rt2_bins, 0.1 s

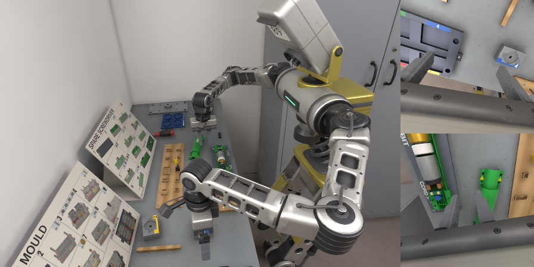R 376 -255 82, -1 0 -100, 100 0 -1, 27. L 465 297 153, 0 0 -100, 0 -100 0, 110. Base. Camera 496 765 758, -8 -85 -52, -99 14 -7

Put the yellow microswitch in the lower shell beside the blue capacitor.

0 145 130 128 128 128 135 193 128 128 128 128 128 128 0 128 128 128
